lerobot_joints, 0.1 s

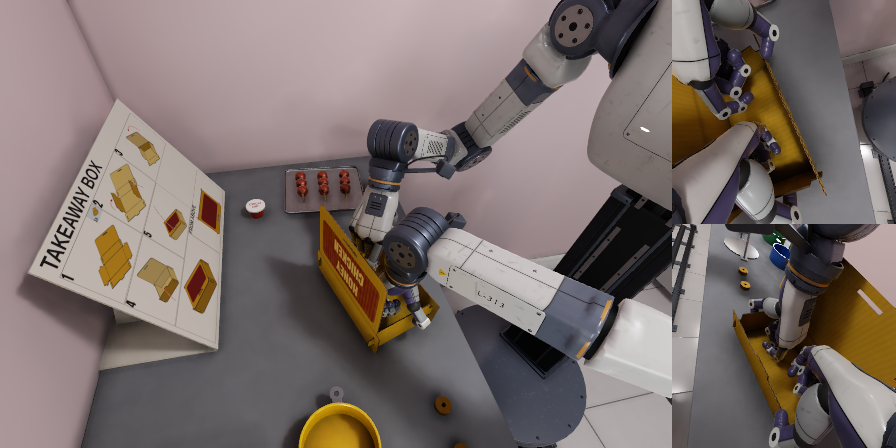R joints 0 24 2 121 44 -89 -15, 425 -234 49, -12 5 -99, 84 54 -8, 28, tips 13 18 106, 16 79 109, 6 43 74, -10 41 66, -21 39 59. L joints 66 -4 -90 68 68 -77 -8, 462 -110 16, -7 50 -86, -12 85 51, 31, tips 15 -14 109, 16 -77 108, 6 -44 74, -10 -40 66, -21 -39 59. Torso joints 719. Base. Camera 742 92 593, -37 -59 -72, -85 52 1
{"right_j1.pos": -0.4, "right_j2.pos": 24.3, "right_j3.pos": 2.2, "right_j4.pos": 120.9, "right_j5.pos": 43.8, "right_j6.pos": -89.2, "right_j7.pos": -14.6, "right_grip.pos": 29, "right_thumb_x.pos": 13.0, "right_thumb_y.pos": 18.2, "right_thumb_z.pos": 106.1, "right_index_x.pos": 15.7, "right_index_y.pos": 79.3, "right_index_z.pos": 108.9, "right_middle_x.pos": 6.0, "right_middle_y.pos": 43.4, "right_middle_z.pos": 74.4, "right_ring_x.pos": -9.6, "right_ring_y.pos": 40.6, "right_ring_z.pos": 66.3, "right_little_x.pos": -20.8, "right_little_y.pos": 38.8, "right_little_z.pos": 59.5, "left_j1.pos": 66.0, "left_j2.pos": -4.2, "left_j3.pos": -90.2, "left_j4.pos": 68.4, "left_j5.pos": 68.2, "left_j6.pos": -76.6, "left_j7.pos": -7.9, "left_grip.pos": 32, "left_thumb_x.pos": 15.0, "left_thumb_y.pos": -14.4, "left_thumb_z.pos": 108.5, "left_index_x.pos": 15.8, "left_index_y.pos": -77.3, "left_index_z.pos": 108.3, "left_middle_x.pos": 6.0, "left_middle_y.pos": -43.6, "left_middle_z.pos": 74.4, "left_ring_x.pos": -9.6, "left_ring_y.pos": -40.2, "left_ring_z.pos": 66.1, "left_little_x.pos": -21.2, "left_little_y.pos": -39.3, "left_little_z.pos": 59.4, "t1.pos": 719.0, "forward.pos": 0.0, "left.pos": 0.0, "turn_left.pos": 0.0}

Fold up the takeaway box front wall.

{"right_j1.pos": 0.7, "right_j2.pos": 24.2, "right_j3.pos": 2.2, "right_j4.pos": 119.4, "right_j5.pos": 43.7, "right_j6.pos": -87.7, "right_j7.pos": -15.8, "right_grip.pos": 30, "right_thumb_x.pos": 12.0, "right_thumb_y.pos": 17.2, "right_thumb_z.pos": 107.1, "right_index_x.pos": 15.9, "right_index_y.pos": 79.6, "right_index_z.pos": 108.6, "right_middle_x.pos": 6.0, "right_middle_y.pos": 43.4, "right_middle_z.pos": 74.7, "right_ring_x.pos": -9.7, "right_ring_y.pos": 40.6, "right_ring_z.pos": 66.3, "right_little_x.pos": -21.3, "right_little_y.pos": 39.3, "right_little_z.pos": 58.8, "left_j1.pos": 65.2, "left_j2.pos": -7.0, "left_j3.pos": -92.0, "left_j4.pos": 63.0, "left_j5.pos": 68.4, "left_j6.pos": -77.8, "left_j7.pos": -9.3, "left_grip.pos": 46, "left_thumb_x.pos": 15.1, "left_thumb_y.pos": -15.2, "left_thumb_z.pos": 108.8, "left_index_x.pos": 13.9, "left_index_y.pos": -104.8, "left_index_z.pos": 108.6, "left_middle_x.pos": 6.0, "left_middle_y.pos": -43.5, "left_middle_z.pos": 74.7, "left_ring_x.pos": -9.6, "left_ring_y.pos": -40.1, "left_ring_z.pos": 66.4, "left_little_x.pos": -21.4, "left_little_y.pos": -39.4, "left_little_z.pos": 58.7, "t1.pos": 717.4, "forward.pos": 0.1, "left.pos": -0.1, "turn_left.pos": 0.0}
